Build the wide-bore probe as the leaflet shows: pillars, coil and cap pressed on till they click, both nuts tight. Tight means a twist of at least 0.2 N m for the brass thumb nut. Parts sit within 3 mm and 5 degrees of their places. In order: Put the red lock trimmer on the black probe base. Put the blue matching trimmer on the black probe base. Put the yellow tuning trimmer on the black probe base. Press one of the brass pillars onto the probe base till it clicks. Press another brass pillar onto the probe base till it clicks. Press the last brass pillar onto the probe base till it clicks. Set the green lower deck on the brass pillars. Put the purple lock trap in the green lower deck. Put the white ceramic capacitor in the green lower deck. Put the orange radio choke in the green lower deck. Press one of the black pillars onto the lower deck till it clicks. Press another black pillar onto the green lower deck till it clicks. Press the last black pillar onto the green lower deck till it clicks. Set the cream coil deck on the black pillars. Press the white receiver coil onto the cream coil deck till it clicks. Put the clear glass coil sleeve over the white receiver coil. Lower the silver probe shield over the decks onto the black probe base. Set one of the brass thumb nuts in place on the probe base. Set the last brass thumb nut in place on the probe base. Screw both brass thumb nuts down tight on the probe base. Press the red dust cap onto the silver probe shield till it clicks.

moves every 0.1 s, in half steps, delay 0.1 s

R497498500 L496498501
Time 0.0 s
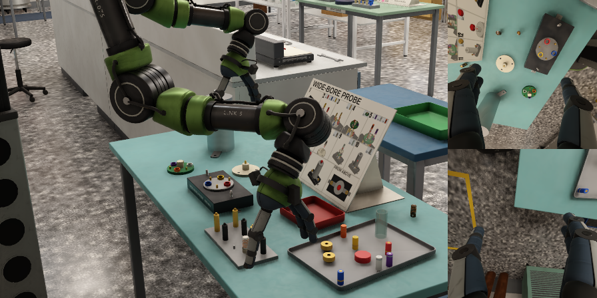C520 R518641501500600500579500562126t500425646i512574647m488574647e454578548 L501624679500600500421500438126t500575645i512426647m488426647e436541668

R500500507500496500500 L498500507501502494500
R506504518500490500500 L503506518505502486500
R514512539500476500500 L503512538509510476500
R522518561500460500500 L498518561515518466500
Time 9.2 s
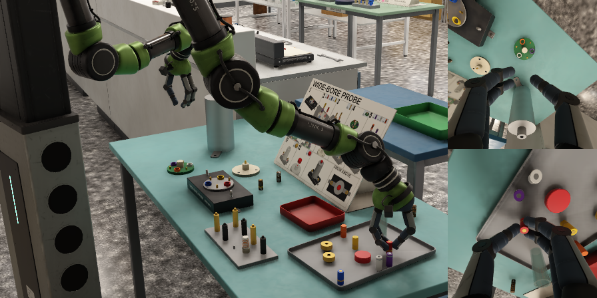C520 R586678566500600500404500527003t500489645i512510647m488509646e498575555 L458630717500600500420500560025t500522646i512480647m488480647e409580647

R460448537
R437452559
R417464579t500506498i500493497m500495498
R405476590t500507497i500492497
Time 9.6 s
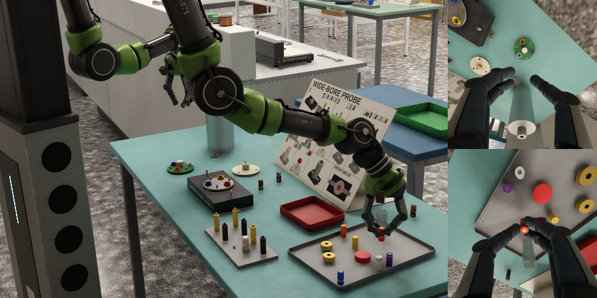C520 R581670571500600500404500527003t500489645i512510647m488509646e488578554 L458630716500600500420500560025t500522646i512480647m488480647e409580647

R400484594m500494498
R399488595
R399490595
R400490594
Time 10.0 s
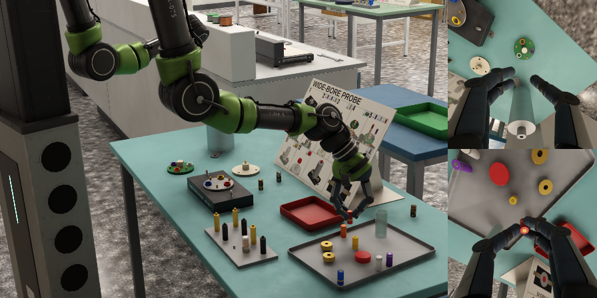C520 R564666587501600500404501527002t500490645i512510647m488508646e475581554 L457630717500600500420500560025t500522646i512480647m488480647e409580647

R399490595
R399490595
R400490597
R400490597
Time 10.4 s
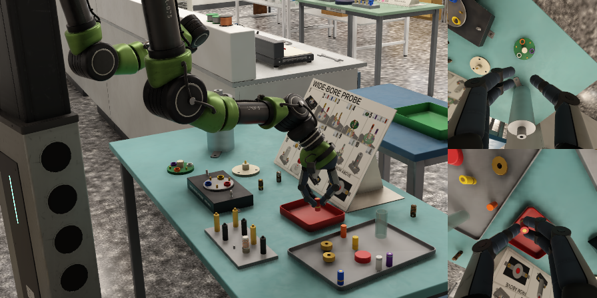C520 R547665603501600500404501527002t500490645i512510647m488508646e469581552 L457630717500600500420500560025t500522646i512480647m488480647e409580647

R399490595
R399490595
R399490595
R400490597
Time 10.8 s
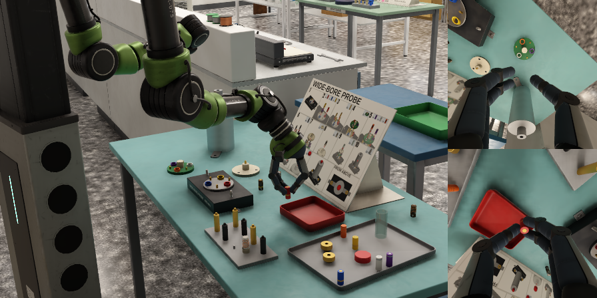C520 R530663619501600500404501527002t500490645i512510647m488508646e468581554 L457630717500600500420500560025t500522646i512480647m488480647e409580647

R400490597
R398490598500500503500
R398490598
R398490598
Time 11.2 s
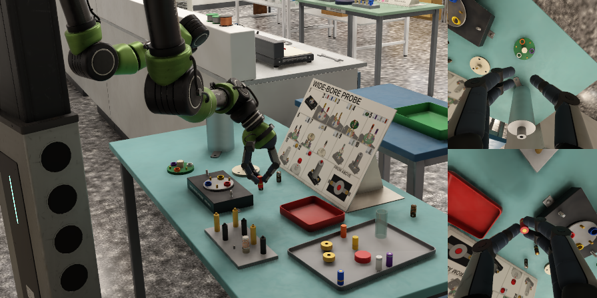C520 R513662635501600500404501527002t500490645i512510647m488508646e469581562 L457630717500600500420500560025t500522646i512480647m488480647e409580647

R405496590
R418504578
R437514556
R464522532
